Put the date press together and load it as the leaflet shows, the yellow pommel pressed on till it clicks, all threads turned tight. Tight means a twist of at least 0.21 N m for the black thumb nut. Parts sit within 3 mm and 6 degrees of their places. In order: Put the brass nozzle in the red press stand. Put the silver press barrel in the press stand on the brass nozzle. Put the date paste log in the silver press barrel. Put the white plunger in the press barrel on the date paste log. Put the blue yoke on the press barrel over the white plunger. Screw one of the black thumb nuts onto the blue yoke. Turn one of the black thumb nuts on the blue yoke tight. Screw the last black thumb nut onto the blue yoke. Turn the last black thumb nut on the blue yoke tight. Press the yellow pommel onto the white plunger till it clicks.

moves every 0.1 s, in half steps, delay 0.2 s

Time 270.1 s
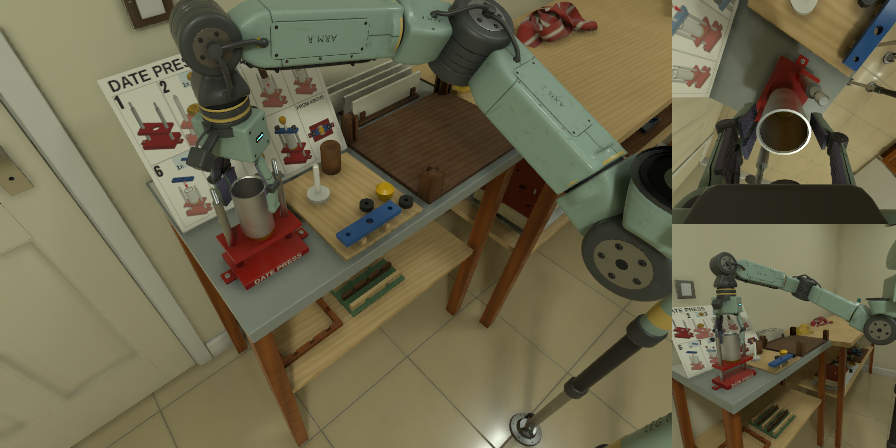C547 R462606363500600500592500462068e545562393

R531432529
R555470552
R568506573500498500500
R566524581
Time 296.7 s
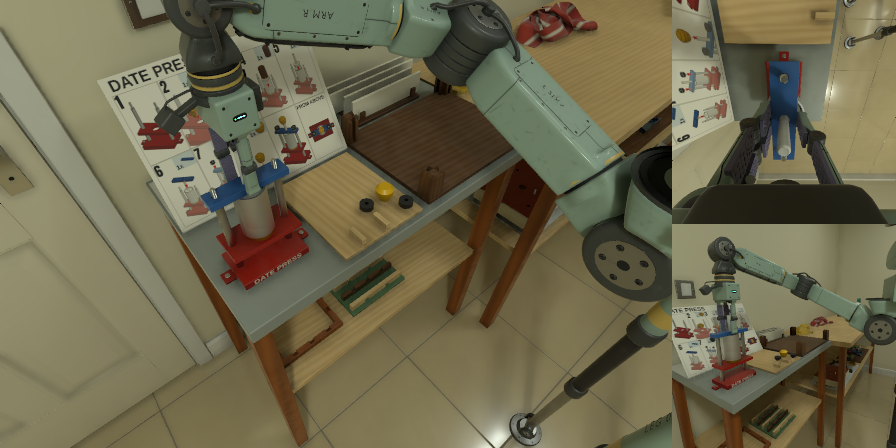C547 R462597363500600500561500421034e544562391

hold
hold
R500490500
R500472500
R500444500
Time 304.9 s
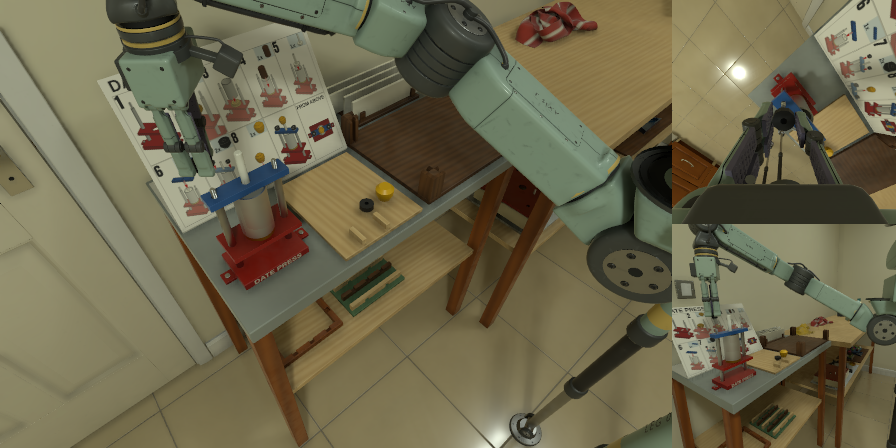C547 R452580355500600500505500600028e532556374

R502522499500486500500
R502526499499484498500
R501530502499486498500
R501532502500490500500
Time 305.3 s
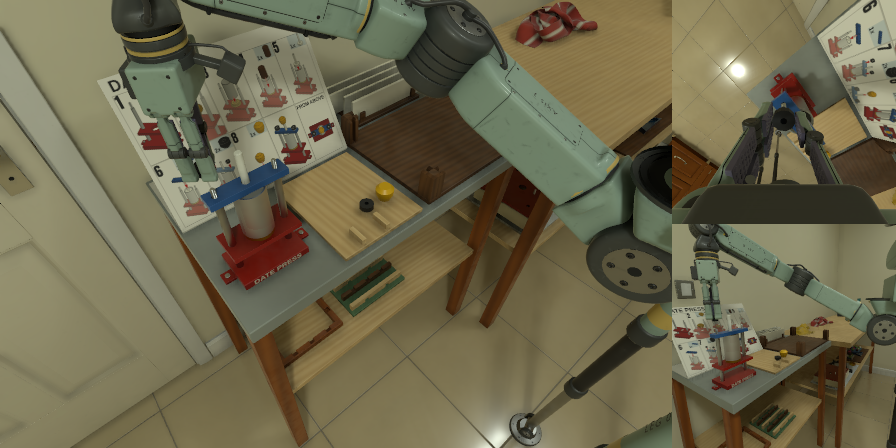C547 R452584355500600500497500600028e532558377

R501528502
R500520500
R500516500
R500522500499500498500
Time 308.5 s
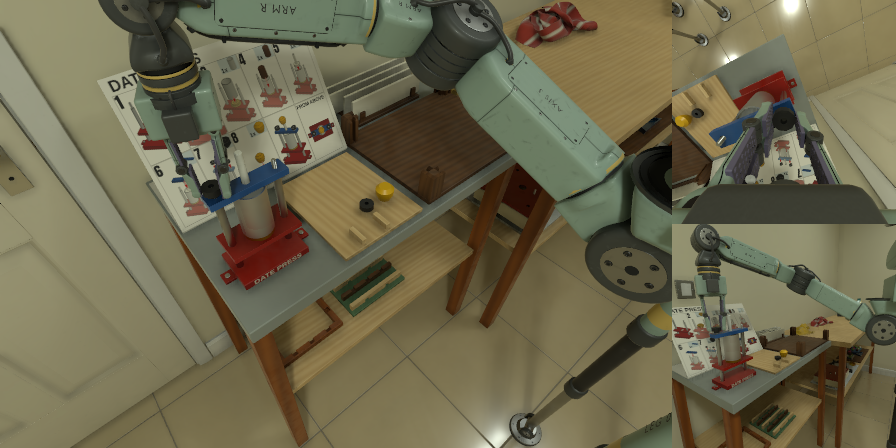C547 R452592355500600500400500497028e535557379

R501502502500614500500
R501502502500606500500
R501502502500568500500
hold
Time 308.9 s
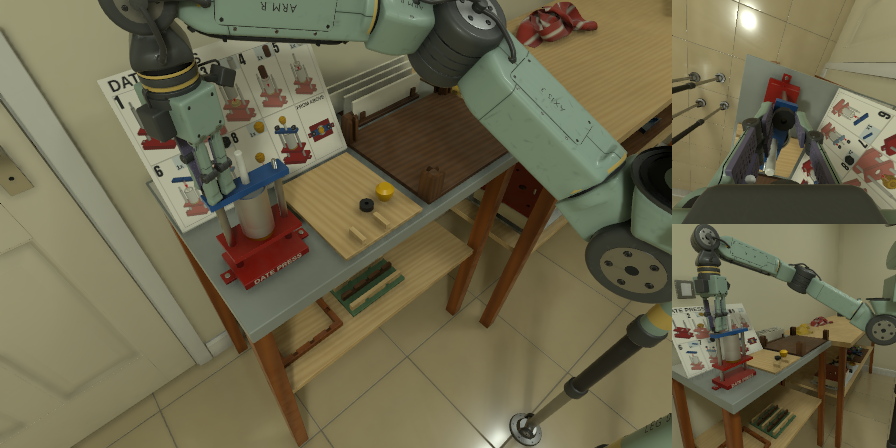C547 R452592355500600500430500572028e536554377

R501500502500506500500
hold
hold
R501500502500498500510
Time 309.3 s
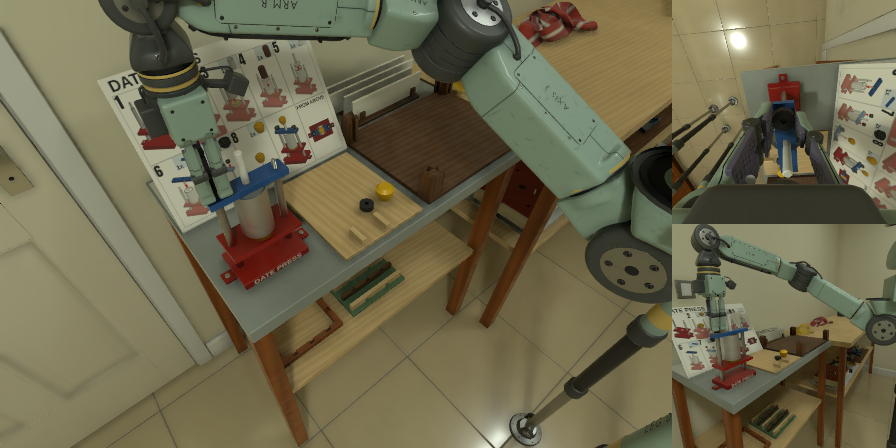C547 R452592355500600500447500585028e537553377

R501500502500488500509
R501500502502450499500
R500500500500410500500
R499500498500392500500
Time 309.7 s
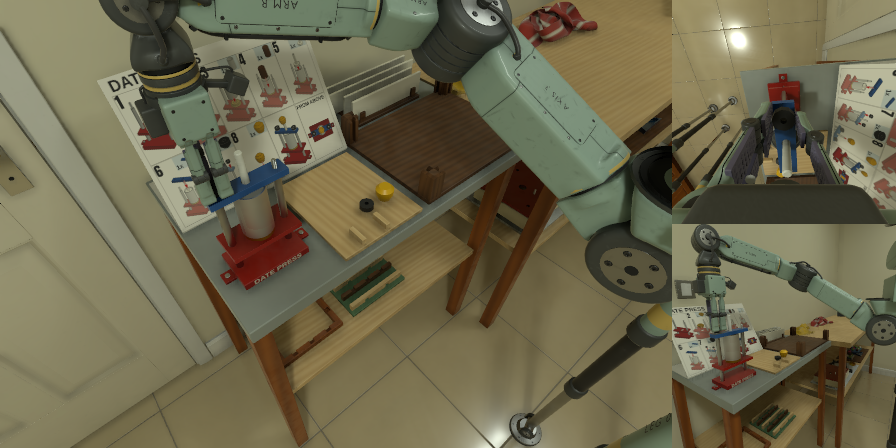C547 R452592355500600500440500580034e537554378

R500500500500386500500
R500500500500384500500
R500500500500384500500
R500500500500386500500
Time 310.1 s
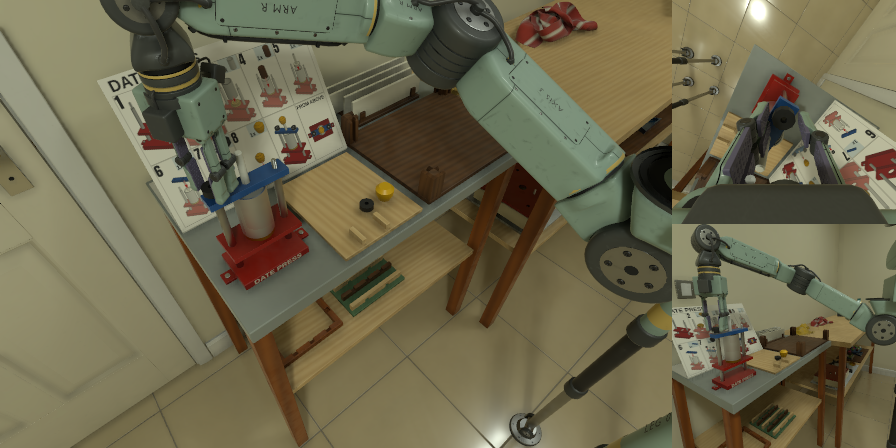C547 R452592355500600500401500515037e535558379

R500500500500384500500
R500500500500386500500
R500500500500384500500
R500502500500386500500
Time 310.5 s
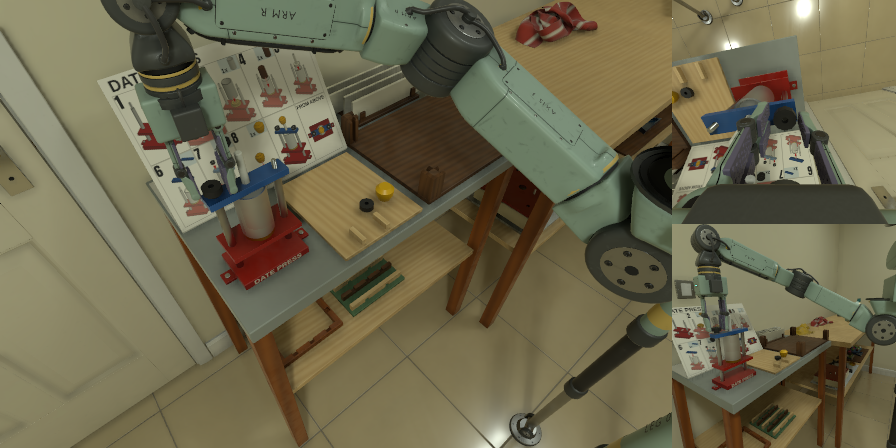C547 R452592355500600500423500437037e534561380

R500500500500384500500
R499500498500386500500
R500500500500388500500
R500500500500386500500
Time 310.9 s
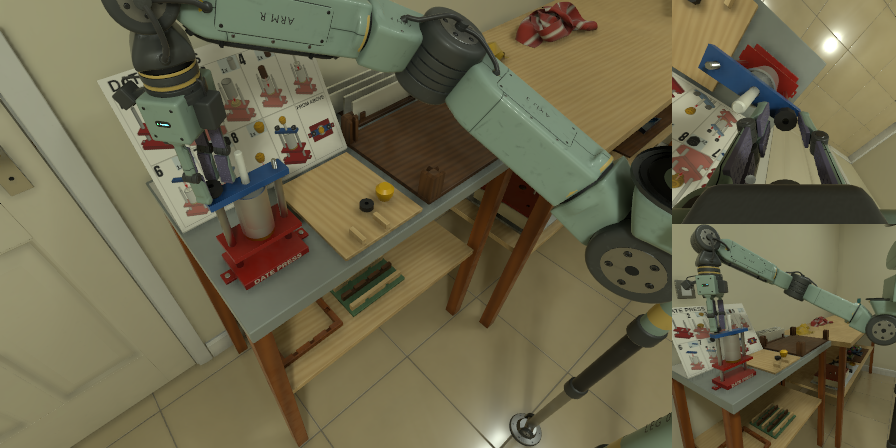C547 R452592355500600500496500400037e532564381

R500500500500384500500
R500502500500384500500
R500500500500388500500
R500500500500386500500
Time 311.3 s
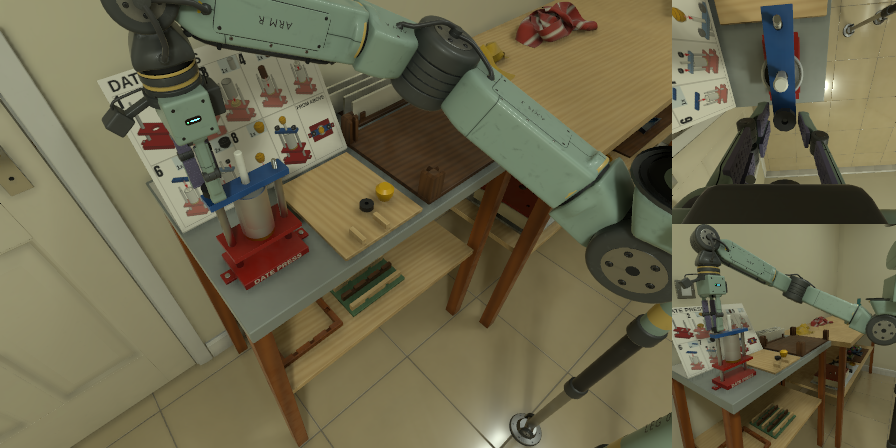C547 R452592355500600500571500429037e531566381

R500500500500386500500
R500500500500386500500e503498501
R500500500500384500500
R500500500500384500500
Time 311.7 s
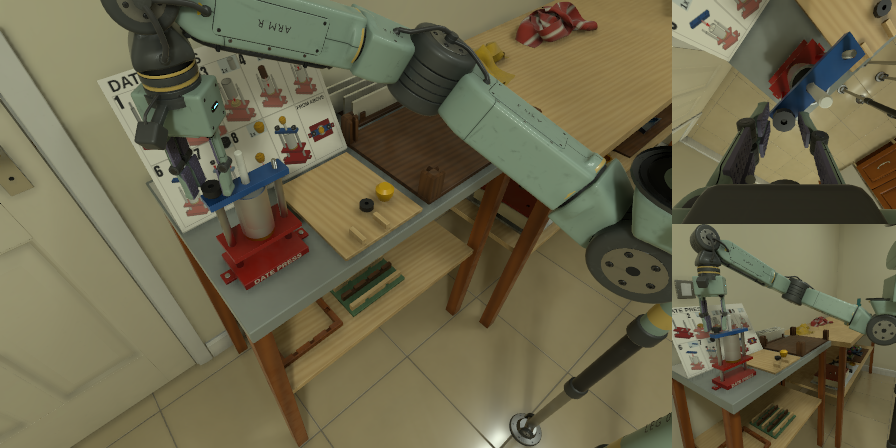C547 R452592355500600500600500504037e530567381

R500502500500386500500
R500500500500384500500
R500498500500384500500
R500500500500386500500
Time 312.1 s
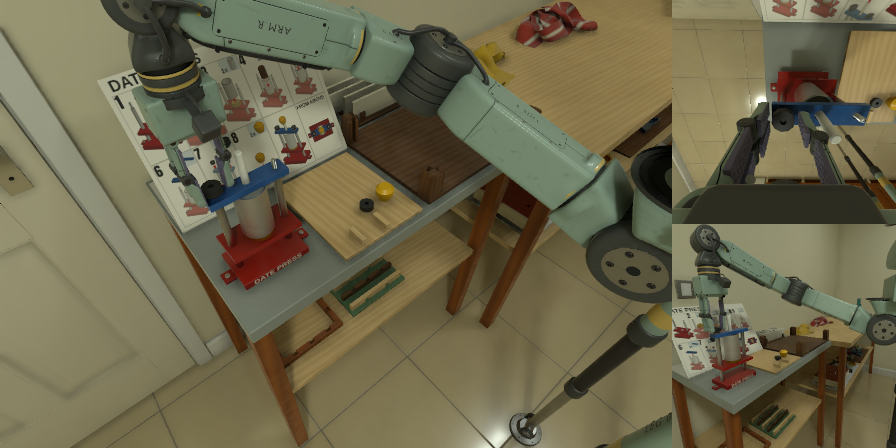C547 R452592355500600500564500577037e530569381

R500502500500392500500
R500500500500430500500
hold
R500500500500496500500
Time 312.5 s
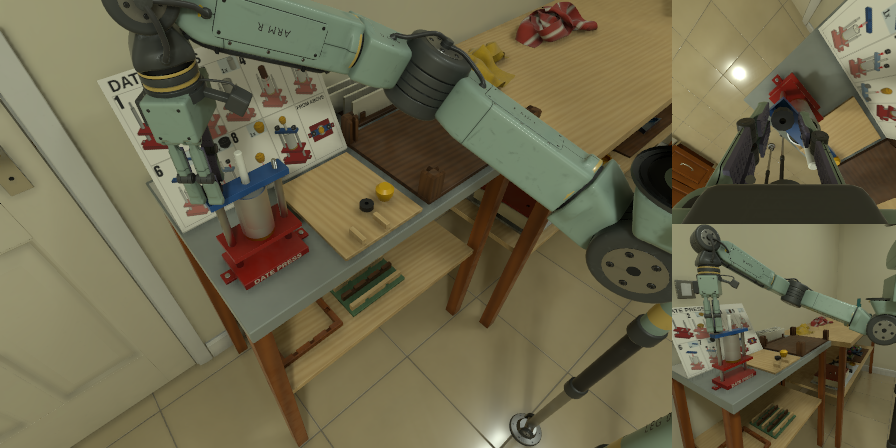C547 R452592355500600500491500600037e529570381

hold
hold
R500500500500504500463
R500500500500512500500
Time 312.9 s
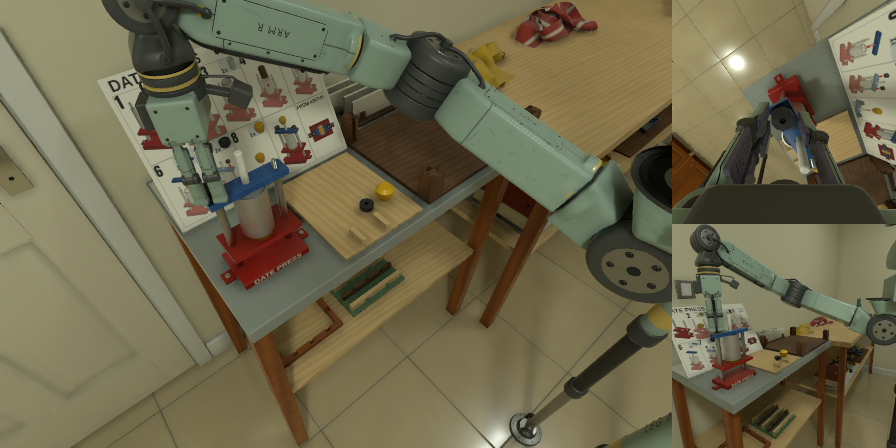C547 R452592355500600500486500599037e529570381

R500500500500550500500e511476499
R500500500500588500500
R501498502500610500500
R501498502500616500500
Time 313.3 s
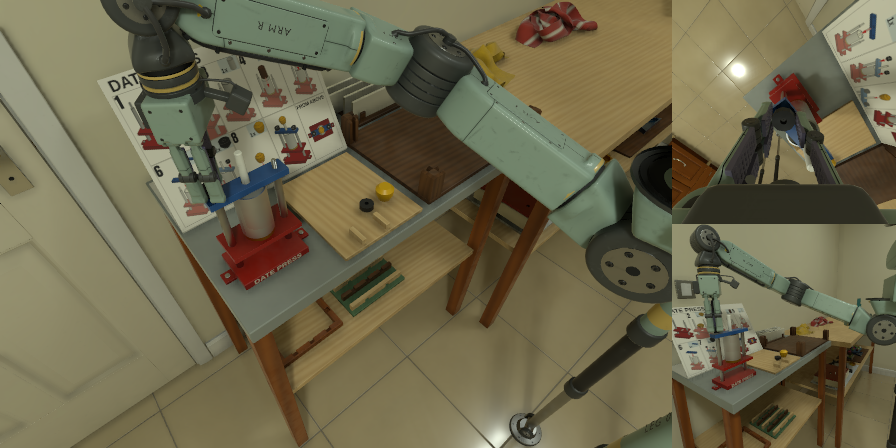C547 R452592355500600500520500598028e531567381

R501498502500616500500
R501498502500616500500
R501498502502612499500
R501498502502612499500
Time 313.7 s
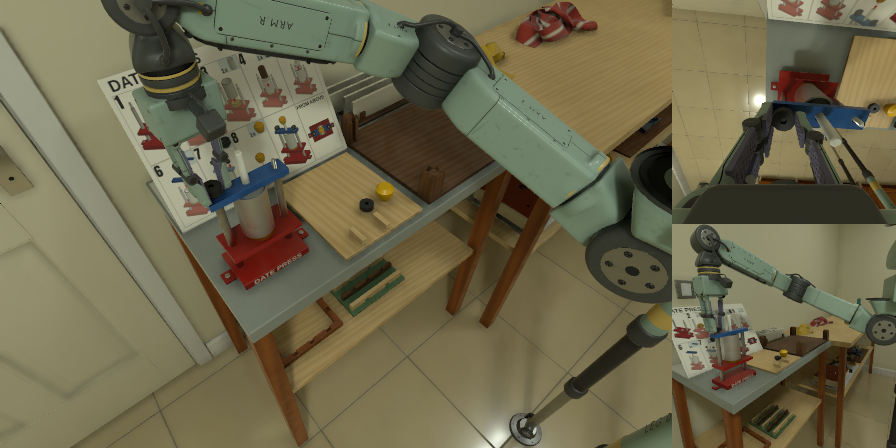C547 R452593355500600499586500550028e532564381

R499498503500616500500
R499498503502614499500
R499498503502616499500
R499498503502614499500
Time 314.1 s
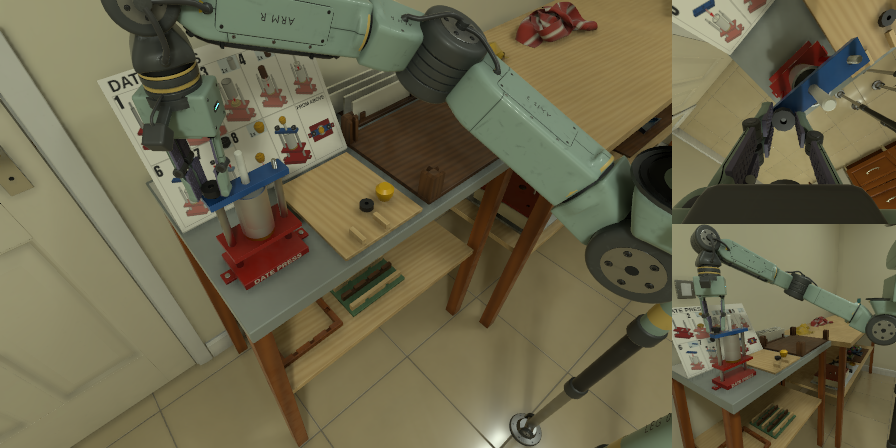C547 R452593355500600500596500471028e533562380

R500498504500616500500
R502498504500614500500
R502498504500616500500
R502498504502614499500
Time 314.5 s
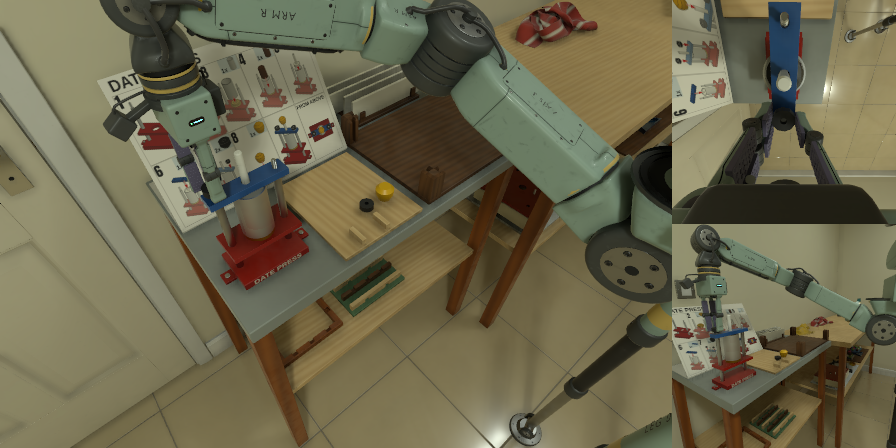C547 R452593355500600500543500410028e535559380

R502498504502616499500e502492495
R502498504500616500500
R502498504500614500500e496506502
R502498504500614500500
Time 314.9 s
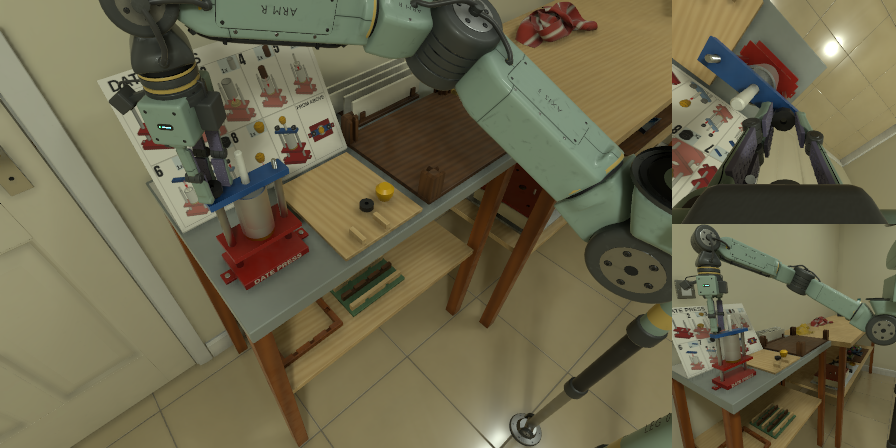C547 R452593355499600500463500407027e536556379

R502496504499614498500
R502496504500614500500e498502501
R502496504500616500500
R502496504500616500500e500500500
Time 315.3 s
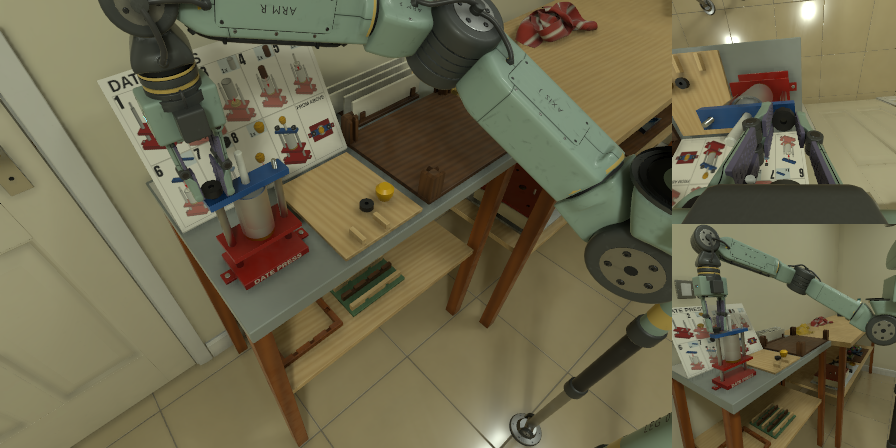C547 R452593355500600500407500464028e536557379

R504496503500614500500e497504504
R504496503500614500500
R503496501500616500500
R501496502500608500500
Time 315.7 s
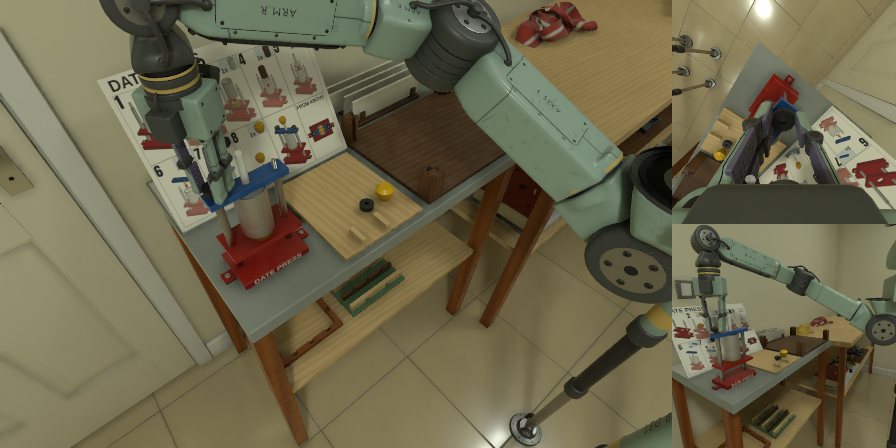C547 R452593355500600500411500545027e535557379

R501496502500568500500
hold
hold
hold
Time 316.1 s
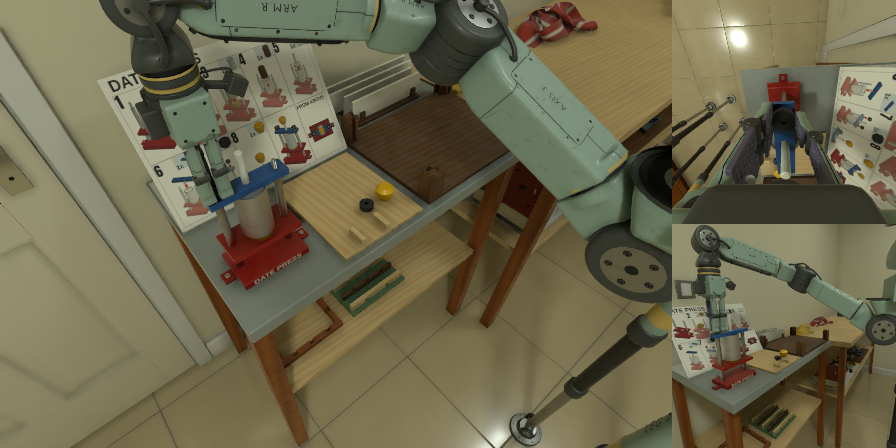C547 R452593355500600500445500583028e536555378

R501496502500498500510
R501496502500488500509
R501498502500450500500
R500502500499410498500
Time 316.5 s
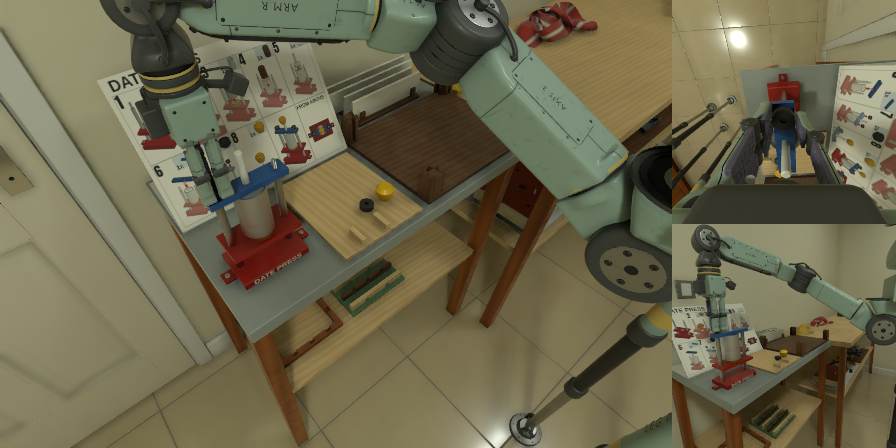C547 R452592356499600500442500582036e537554378

R500502500501390497500
R499500498500388500500
R501500497500386500500
R502500499500384500500
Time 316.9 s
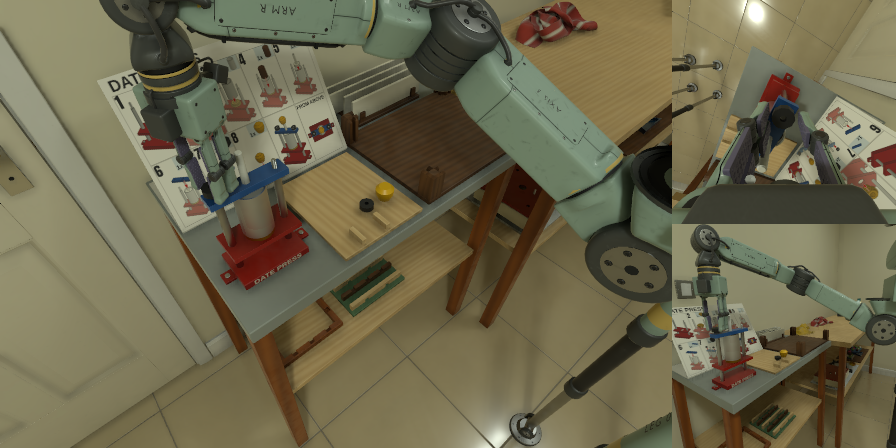C547 R452592356500600500403500523037e535558379

R500502500500386500500
R500500500500384500500
R499500498500386500500
R499500498500386500500
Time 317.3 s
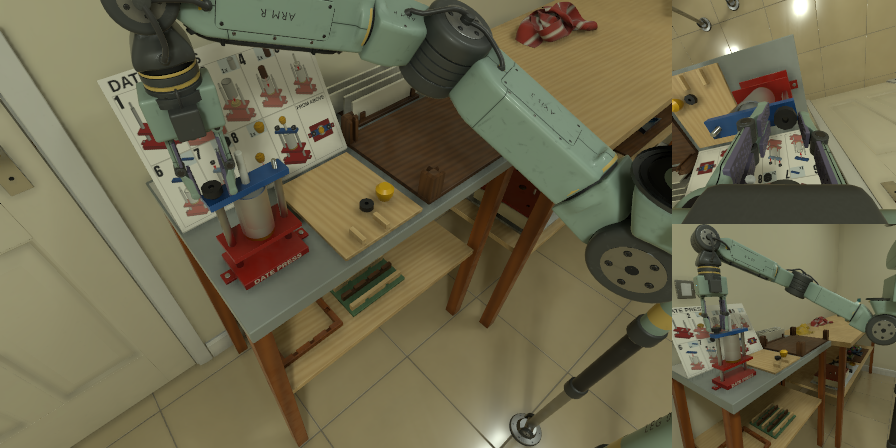C547 R452592355500600500418500443037e533561380

R500500500500386500500
R500500500500386500500
R500500500500384500500
R500500500500386500500
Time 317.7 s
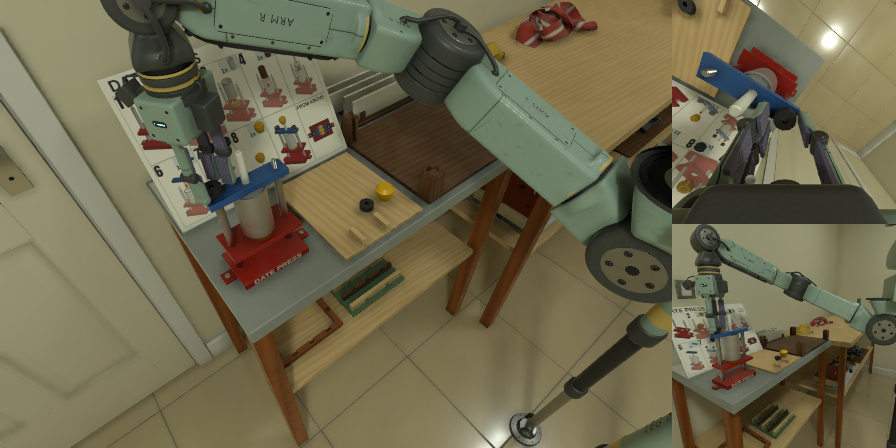C547 R452592355500600500487500401037e532564381

R500500500500384500500
R500500500500386500500
R500500500500386500500
R500502500500386500500
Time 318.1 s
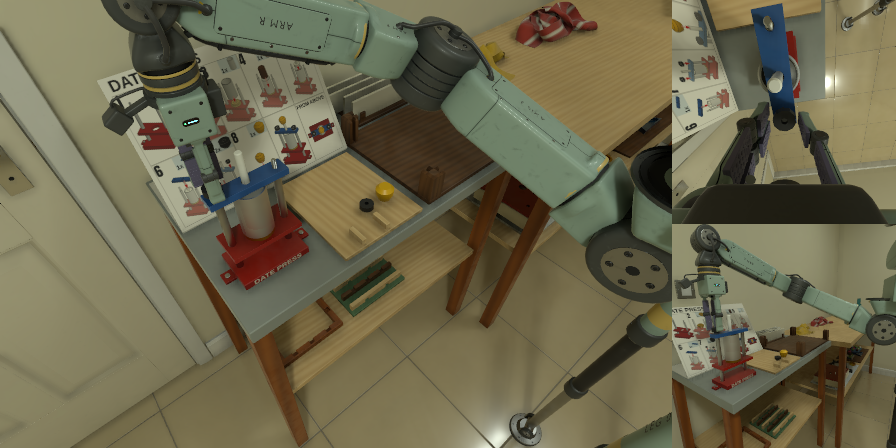C547 R452592355500600500565500424037e531566381

R500500500500384500500
R500500500500388500500e500498500
R500500500500388500500
R501500502500386500500
